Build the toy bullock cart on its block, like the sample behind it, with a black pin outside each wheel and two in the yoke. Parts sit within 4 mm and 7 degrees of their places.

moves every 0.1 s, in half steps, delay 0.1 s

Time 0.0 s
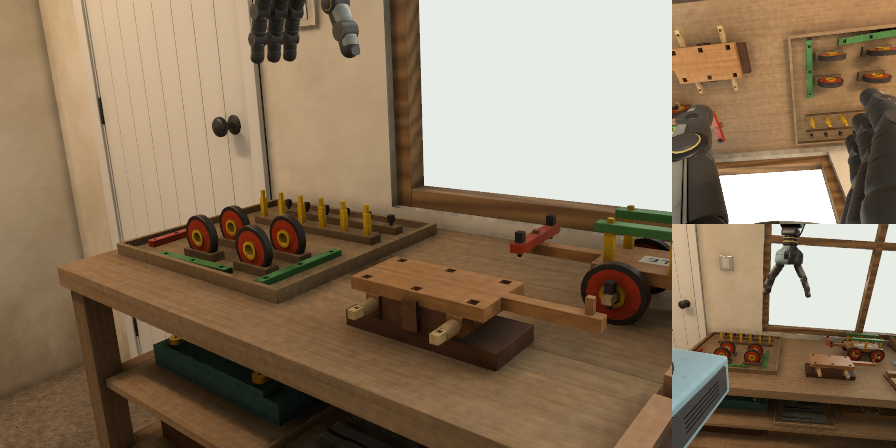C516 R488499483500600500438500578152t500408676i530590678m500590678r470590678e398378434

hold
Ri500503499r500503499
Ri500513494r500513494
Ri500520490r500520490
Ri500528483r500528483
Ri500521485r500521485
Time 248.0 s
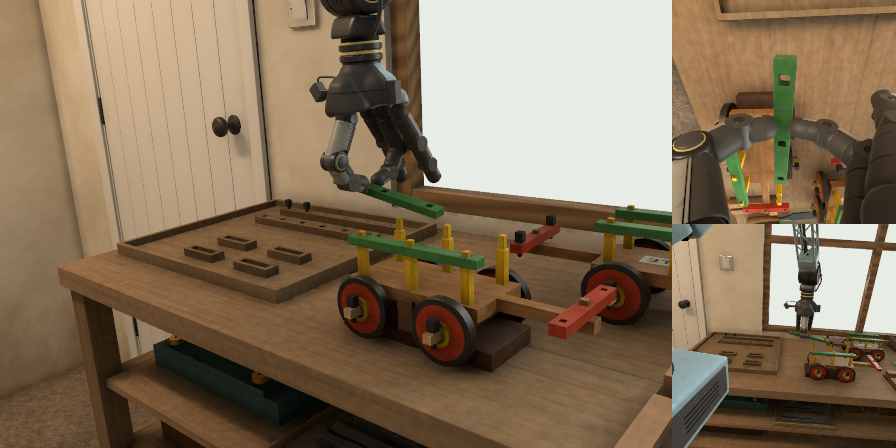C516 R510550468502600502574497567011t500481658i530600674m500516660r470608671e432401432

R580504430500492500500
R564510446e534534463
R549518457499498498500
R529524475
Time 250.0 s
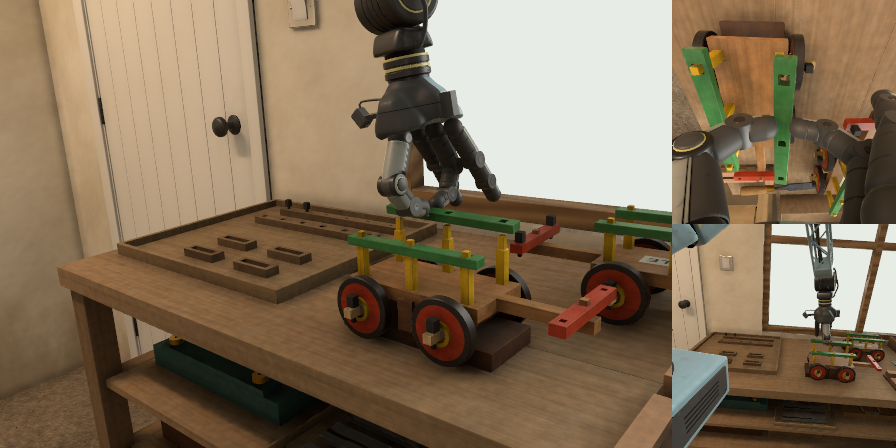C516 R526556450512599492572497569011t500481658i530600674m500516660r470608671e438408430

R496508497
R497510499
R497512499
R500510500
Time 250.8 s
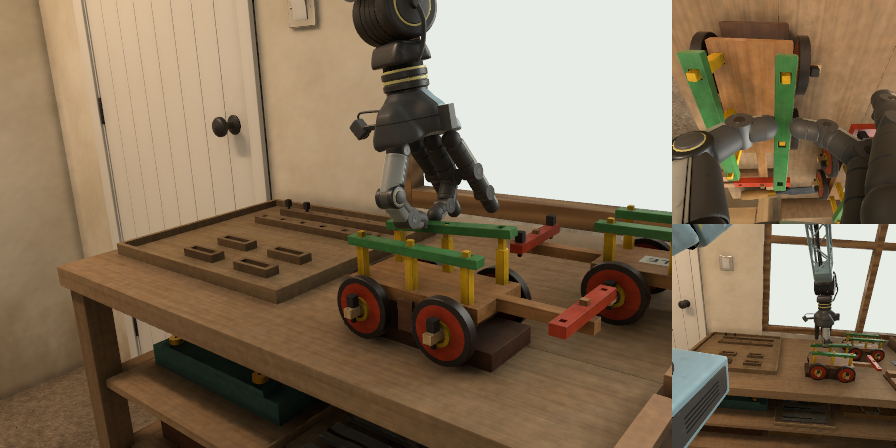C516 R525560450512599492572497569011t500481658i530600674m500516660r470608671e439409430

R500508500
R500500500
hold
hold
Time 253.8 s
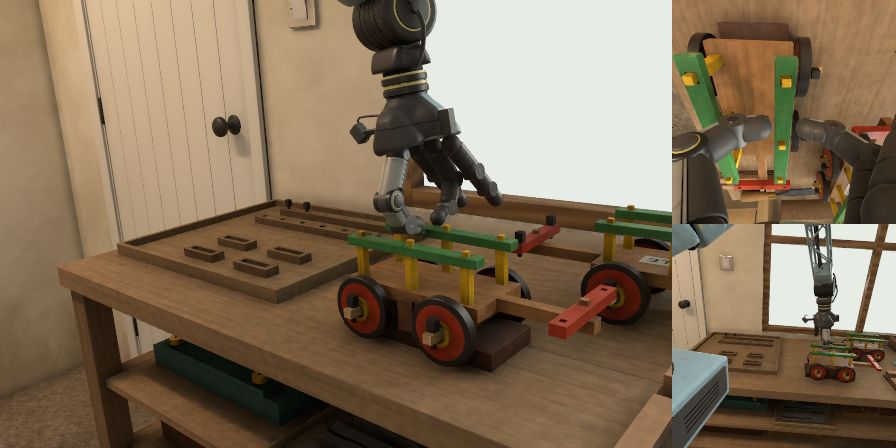C516 R525561450512599492572497569024t500475658i530622660m500522661r470623658e440410430

Ri500505496
hold
R500490500i500503497
R500476500
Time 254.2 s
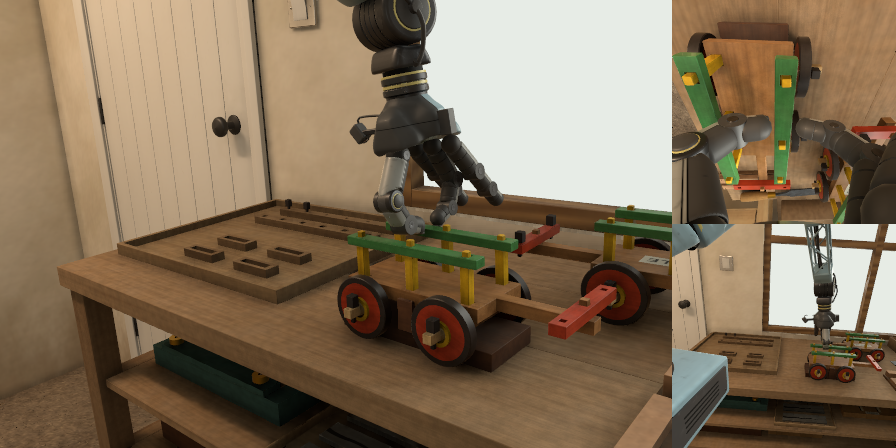C516 R525561450512599492572497569024t500475658i530625657m500522661r470623658e440410430

R500462500
R500454500
R499456503
R498466505
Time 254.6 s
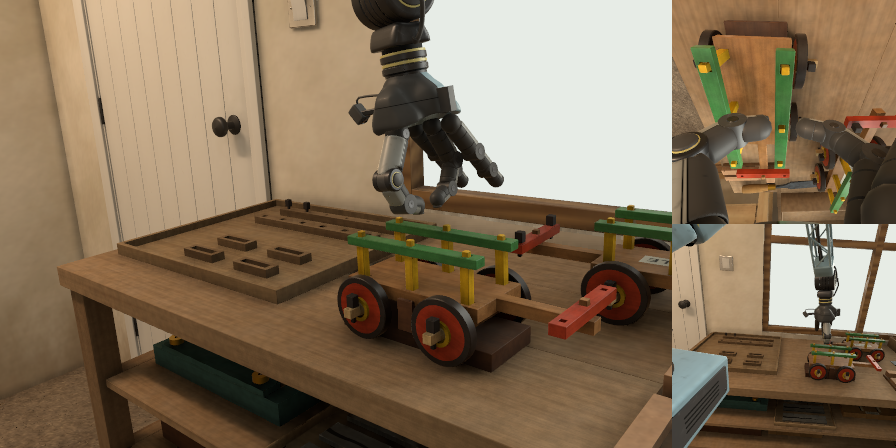C516 R525553450512599492572497570024t500475658i530625657m500522661r470623658e437406429

R498482505
R499492503
hold
R500500500
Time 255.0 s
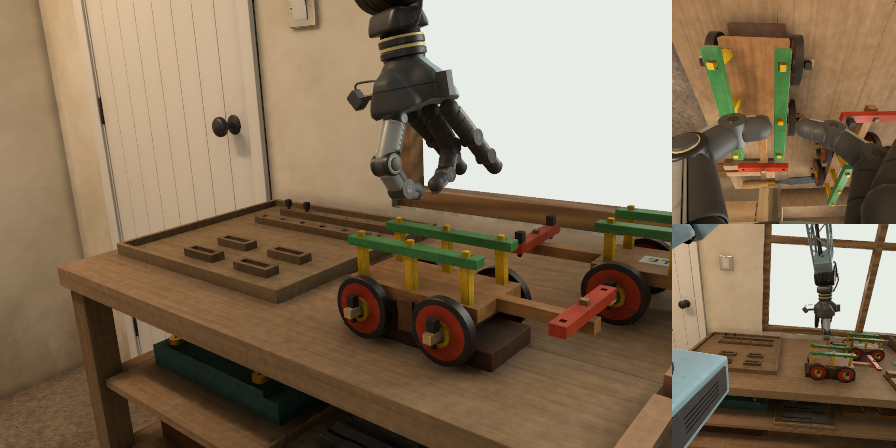C516 R525549451512599492572497569024t500475658i530625657m500522661r470623658e435404429

hold
Rt500497504m500503503
Rt500482514m500519514
Rt500458521m500544520
Rt500443515m500558513
Rt500453505m500542504
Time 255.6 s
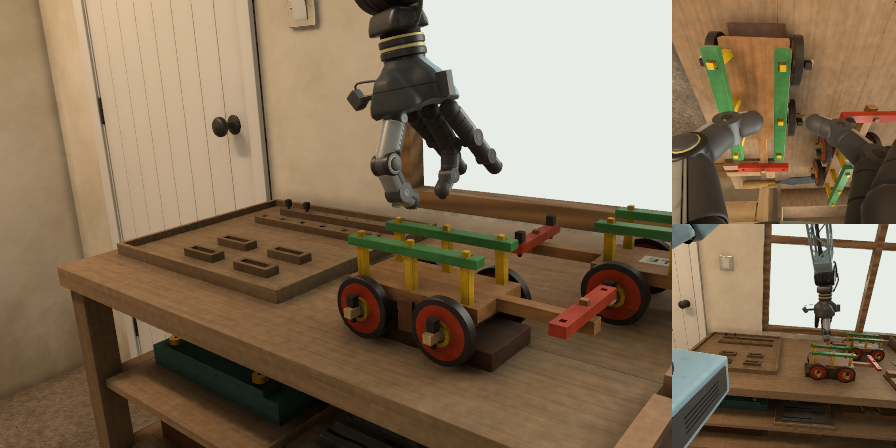C516 R525550451512599492572497569061t500459672i530625657m500543676r470623658e435404429

Rt500469497m500526497
Rt500485496
hold
Rt500498499m500501499
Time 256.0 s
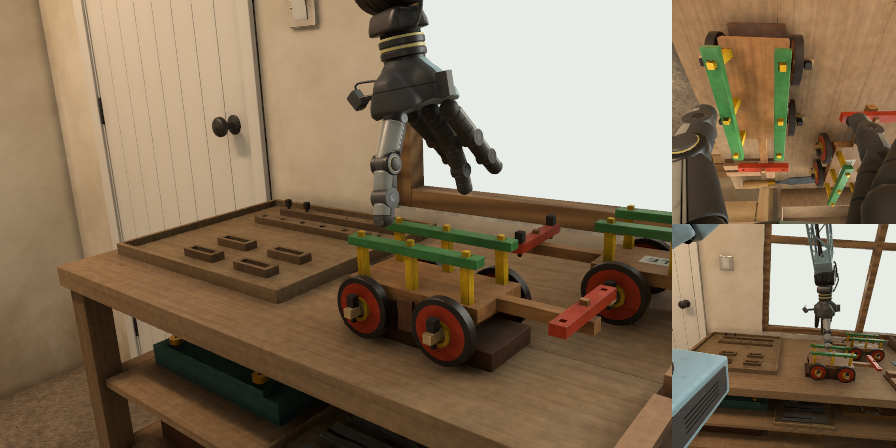C516 R525550451512599492572497569152t500410677i530625657m500588679r470623658e435404429

R497492506500498500500t500502500m500496500
R494478517500494500500t500506500m500493500
R487474542499488503500t500509500m500491500
R478482567500482504500t500510499m500490499
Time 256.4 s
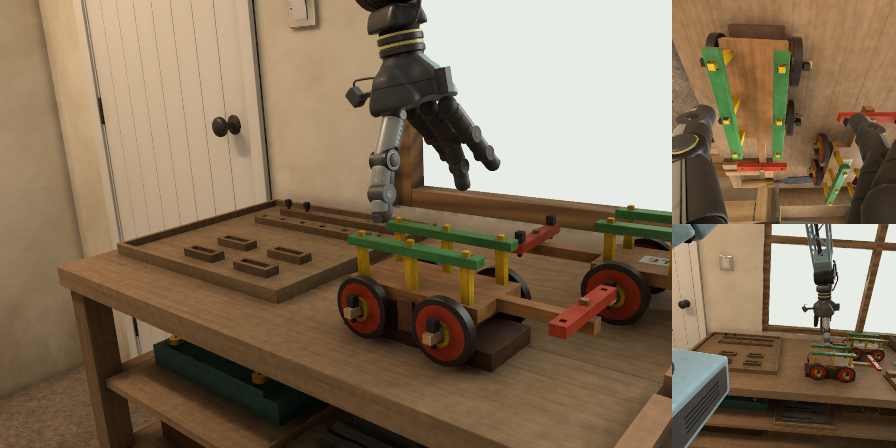C516 R524548452512599492571497571151t500411677i530625657m500585678r470623658e434403429

R470494594498476505500t500509499m500490499
R465498611498470505500t500508499m500490500
R460504621499464507500t500507499m500490500
R459508624501462506500t500506500m500489500
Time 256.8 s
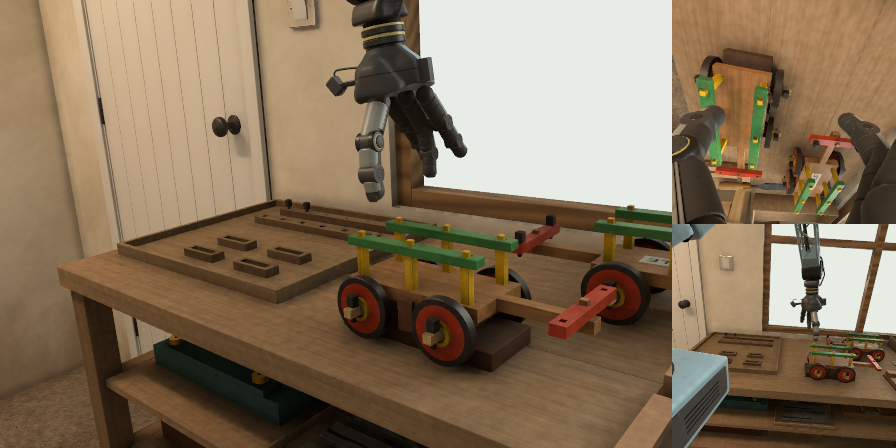C516 R519545470510599493558500582126t500423676i530625657m500572678r470623658e432403436

R459514624501460506500t500507500m500489500
R459514624501458506500t500508500m500489500
R460516625501458506500t500509500m500489500
R460518621501458506500t500509500m500488500
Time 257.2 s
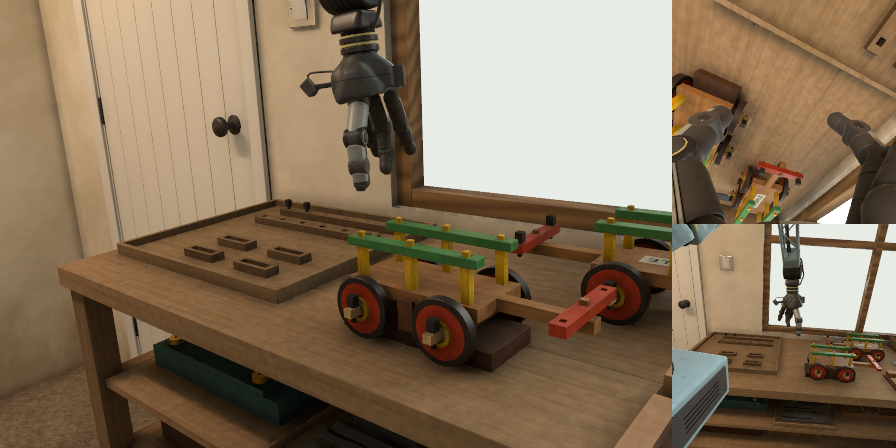C516 R510548496507600496532502595105t500430676i530625657m500559678r470623658e433407445

R461520623503456505500t500509500m500488500e519540538
R461520623504454507500t500509500m500488500
R461522620504456507500t500509500m500489500
R460522621503456505500t500509500m500489500
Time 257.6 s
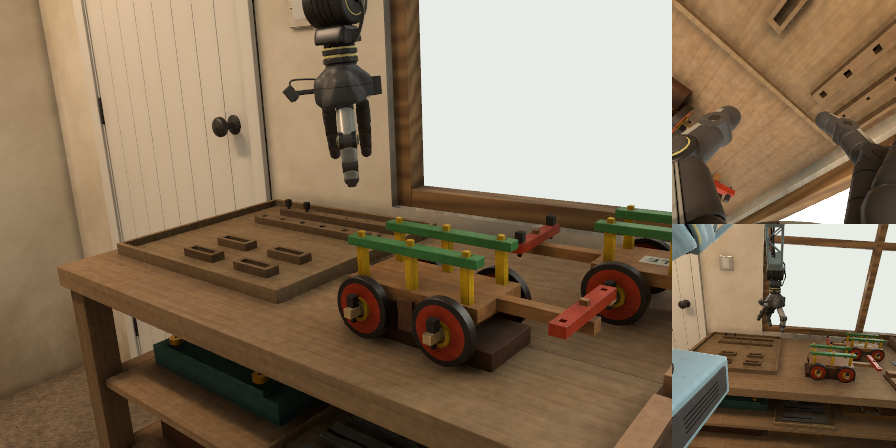C516 R502552522503600498500502600081t500440676i530625657m500545678r470623658e437415454

R459524624505456504500t500509500m500488500
R461526623506456503500t500510500m500488500
R461528620506458503500t500511500m500488500
R460530621506458503500t500512500m500495500
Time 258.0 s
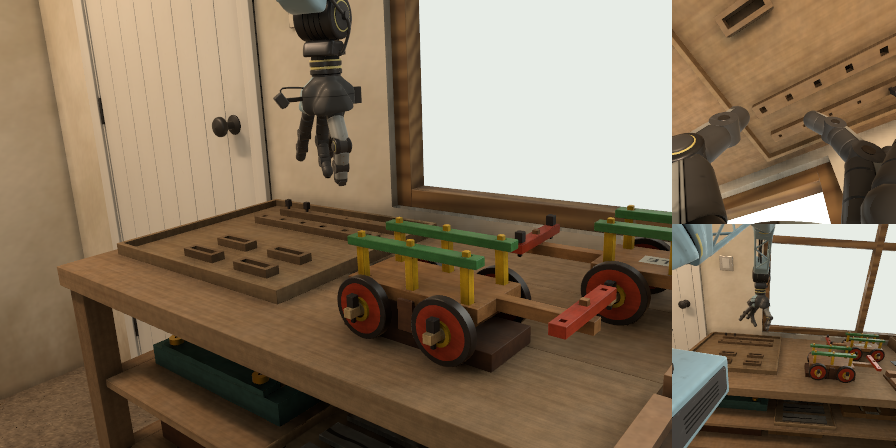C516 R493557547500600501468499595057t500450676i530625657m500531678r470623658e439426465

R459532619506460503500t500512500m500495500
R462534617505462502500t500512500m500496500
R464534612505466502500t500512500
R467536601505470502500t500512500
